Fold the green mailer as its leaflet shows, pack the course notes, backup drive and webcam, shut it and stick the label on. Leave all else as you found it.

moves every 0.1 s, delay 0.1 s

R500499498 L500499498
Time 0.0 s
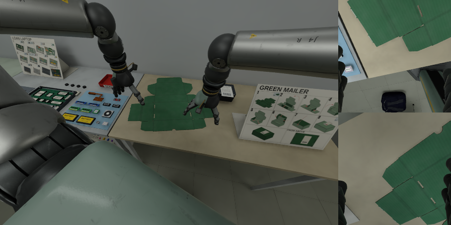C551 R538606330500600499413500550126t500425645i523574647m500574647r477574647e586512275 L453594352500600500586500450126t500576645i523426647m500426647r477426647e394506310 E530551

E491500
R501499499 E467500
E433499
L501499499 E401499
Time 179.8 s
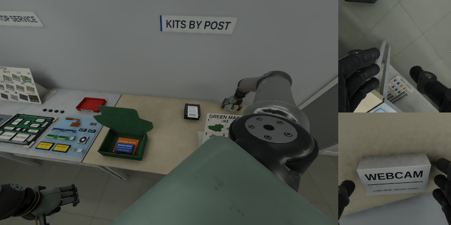C550 R633678412512597523412500547107t500436645i523560646m500560646r477560646e598564336 L396645252500600500421500439040t500530645i523472646m500472647r477472646e364543194 E462550

Ri500501500r500501500
hold
Rt500501500
hold
R499499499
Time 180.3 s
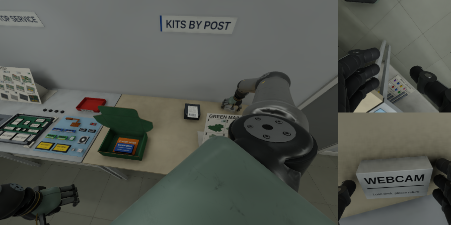C550 R633678412512597523412500547105t500437645i523561646m500560646r477561646e598564336 L396645252500600500421500439040t500530645i523472646m500472647r477472646e364543194 E462550

R498498498
hold
hold
hold
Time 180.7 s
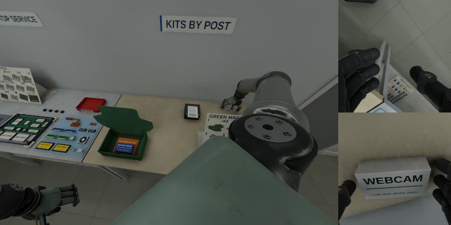C550 R632678412512597523412500547104t500438645i523560646m500559646r477560646e599564336 L396645252500600500421500439040t500530645i523472646m500472647r477472646e364543194 E462550

Rt500502500i500498500m500498500r500498500
R500499499t500505500i500494500m500495500r500494500
Rm500495500
Ri500494500m500495500r500494500
Rt500503500i500494500m500494500r500494500
Ri500494500m500494500r500494500
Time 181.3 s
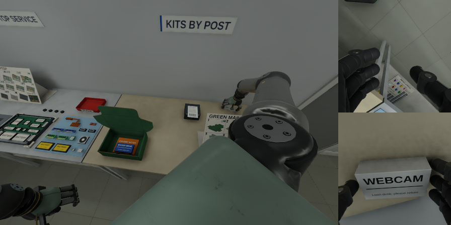C550 R632678412512597523412500547094t500442645i523553646m500554646r477553646e599564336 L396645252500600500421500439040t500530645i523472646m500472647r477472646e364543194 E462550

Rt500503500i500494500m500494500r500494500
Rt500504500i500494500m500494500r500494500
Rt500504500i500494500m500494500r500494500
Rt500505500i500494500m500495500r500494500
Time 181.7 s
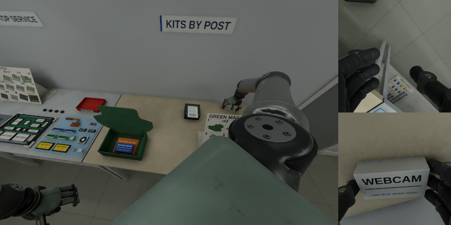C550 R632678412512597523412500547083t500445645i523546646m500546646r477546646e599564336 L396645252500600500421500439040t500530645i523472646m500472647r477472646e364543194 E462550

Rt500503500i500494500m500495500r500494500
Ri500499500m500499500r500499500
Rt500507500i500498500m500498500r500498500
Rt500513500i500496500m500496500r500496500
Rt500514500i500494500m500495500r500494500
Rt500515500i500492500m500492500r500492500
Ri500491500m500491500r500491500
hold
Rm500492500r500492500
hold
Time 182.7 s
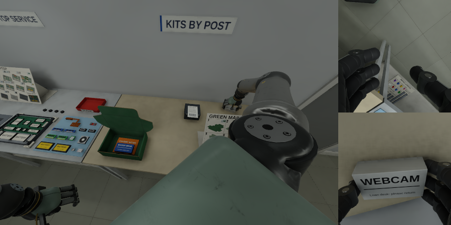C550 R632678412512597523412500547079t500447645i523544646m500544647r477544647e599564336 L396645252500600500421500439040t500530645i523472646m500472647r477472646e364543194 E462550

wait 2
R500476499
R498454498
R492446495
R483451492500498500500
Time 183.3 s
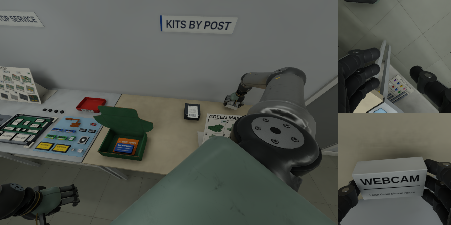C550 R631663411513596523412500547079t500447645i523544646m500544647r477544647e607556329 L396645251500600500421500439040t500530645i523472646m500472647r477472646e364543194 E462550

R469463490500496500500
R456476489499495500500
R449486488499495500500
R447492488500494500500
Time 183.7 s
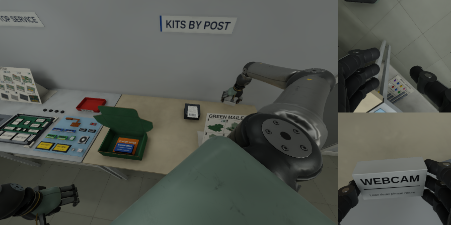C550 R614651408511596524409500541079t500447645i523544646m500544647r477544647e614554322 L396645252500600500421500439040t500530645i523472646m500472647r477472646e364543194 E462550

R447495486500494501500
R448495486500495501500
R448494486500495500500
R448495487500494500500
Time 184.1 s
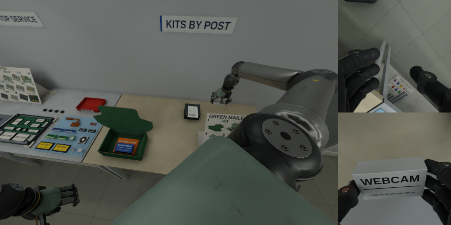C550 R589649402509596525405500532079t500447645i523544646m500544647r477544647e614553321 L396645252500600500421500439040t500530645i523472646m500472647r477472646e364543194 E462550

R447495487499494501500
R448495487499494501500
R448495486500494500500
R448495487500494500500
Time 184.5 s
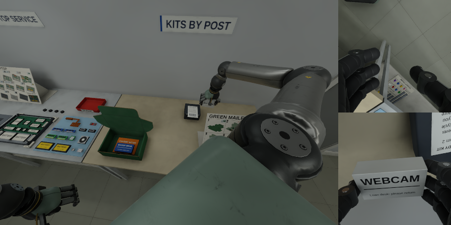C550 R569648397507597525403500525079t500447645i523544646m500544647r477544647e610553326 L396645252500600500421500439040t500530645i523472646m500472647r477472646e364543194 E462550

R448496487500493500500
R448497488500492500500
R448499487500492500500
R449499485500492501500
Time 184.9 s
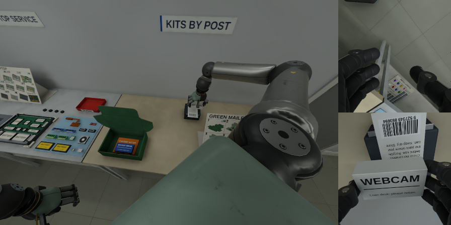C550 R546648392504597526401501514079t500447645i523544646m500544647r477544647e601553335 L396645252500600500421500439040t500530645i523472646m500472647r477472646e365543194 E462550

R451499478500492501500
R457500471499492500500e477498517
R464501462499492500500
R472500456499494500500
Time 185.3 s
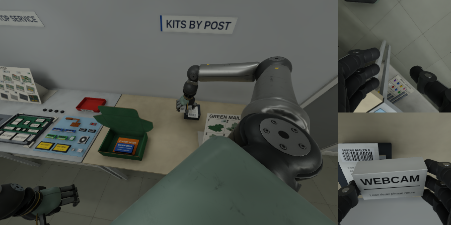C550 R527648380501597525400500502079t500447645i523544646m500544647r477544647e593552342 L396645252500600500421500439040t500530645i523472646m500472647r477472646e365543194 E462550

R479501450499495500500
R482501449499495500500
R483501449499495500500
R482501449498495500500e478501512
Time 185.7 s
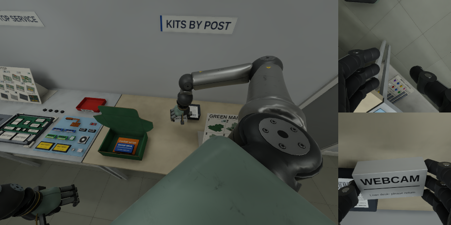C550 R518649359499597524400500494079t500447645i523544646m500544647r477544647e587554345 L396645252500600500421500439040t500530645i523472646m500472647r477472646e365543194 E462550

R482501449498495500500e470497514
R482501449499495500500e461490518
R482501448499495500500e450487518
R480501451498496500500e440487518
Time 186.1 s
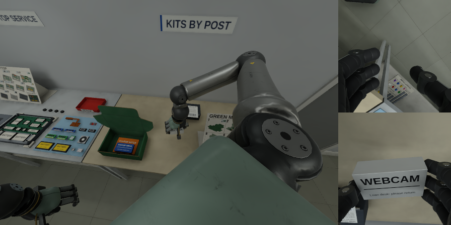C550 R509650334497597522401500486079t500447645i523544646m500544647r477544647e571550352 L396645252500600500421500439040t500530645i523472646m500472647r477472646e365543194 E462550

R473501456e425484514
R464500464e414486508
R455499478500502500500e420488499
R450500490500504500500e432485492
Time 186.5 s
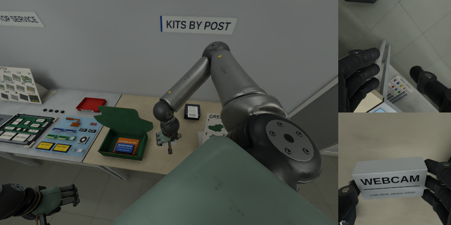C550 R495651322497598522401500486079t500447645i523544646m500544647r477544647e538545356 L396646252500600500421500439040t500530645i523472646m500472647r477472646e365543194 E462550

R448498500500506500500e444486488
R447497505501506501500
R448498507501506501500
R448498507501506501500e461499485
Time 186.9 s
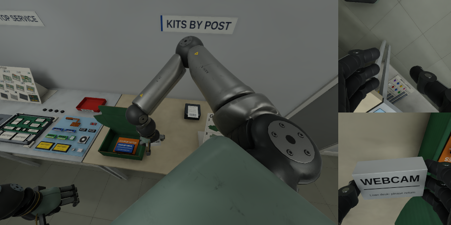C550 R469650324500597523400501496079t500447645i523544646m500544647r477544647e516541351 L396645252500600500421500439040t500530645i523472646m500472647r477472646e365543194 E462550

R448498506501506500500e459490481
R447498506501506501500e459492478
R448498506501506501500e464500479
R447498507501506501500e464505477
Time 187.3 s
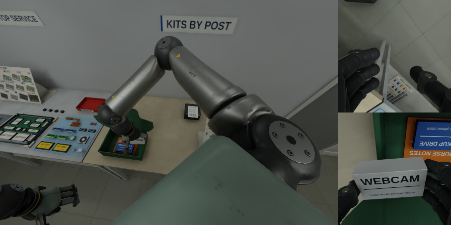C550 R446650327502597524400501506079t500447645i523544646m500544647r477544647e499539342 L396645252500600500421500439040t500530645i523472646m500472647r477472646e365543194 E462550

R448498507501506501500
R452497506502506501500
R471498504
R491499501
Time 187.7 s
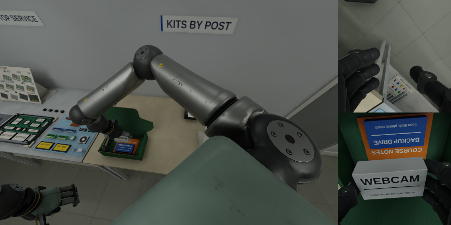C550 R429649328504597526401501512079t500447645i523544646m500544647r477544647e487542332 L397645252500600500421500439040t500530645i523472646m500472647r477472646e366543194 E462550

R502499501500500501500
hold
hold
hold
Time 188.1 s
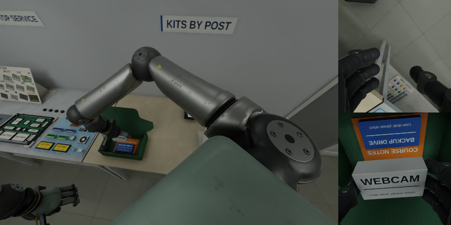C550 R429649329503597526401500512079t500447645i523544646m500544647r477544647e486542332 L396645252500600500421500439040t500530645i523472646m500472647r477472646e365543194 E462550

R501499500
R502500501
hold
hold
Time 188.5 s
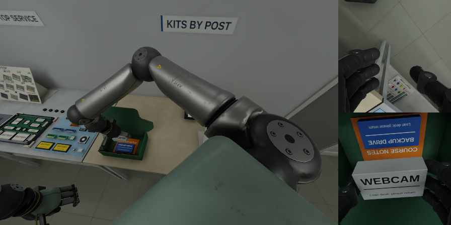C550 R429650329503597526401500512079t500447645i523544646m500544647r477544647e487542333 L396645252500600500421500439040t500530645i523472646m500472647r477472646e366543194 E462550

hold
hold
R503507513
R505517525
R505528522
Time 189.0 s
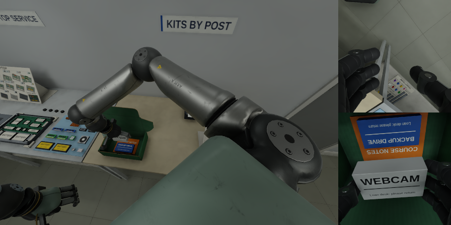C550 R430652333503597526401500512079t500447645i523544646m500544647r477544647e488544335 L396645252500600500421500439040t500530645i523472646m500472647r477472646e366543194 E462550

R503534511
R502538503
R501537500
R501528499e496528495
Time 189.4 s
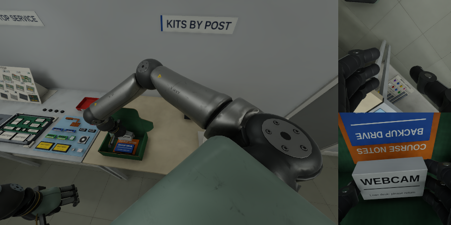C550 R430670337504597525401500513079t500447645i523544646m500544647r477544647e487556333 L396645251500600500421500439040t500530645i523472646m500472647r477472646e365543194 E462550

R502517499
R502508500
hold
hold
